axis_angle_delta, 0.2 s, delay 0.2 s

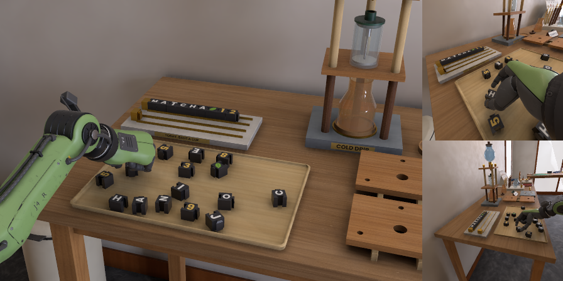R 476 -181 33, 41 43 -81, 73 -69 0, 21, tips 15 22 124, 15 72 125, 7 44 74, -10 40 66. Base. Camera -246 -778 596, 76 44 -49, 50 -87 0

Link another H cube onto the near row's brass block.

position: 0.0 -0.1 -1.0; rotation: 0.57 0.11 0.82 0.1; gripper: 1.4; thumb: 0.0 0.6 0.0; index: 0.0 -0.4 0.0; middle: 0.0 0.0 0.0; ring: 0.0 0.0 -0.1
base: 0.0 0.0 0.0
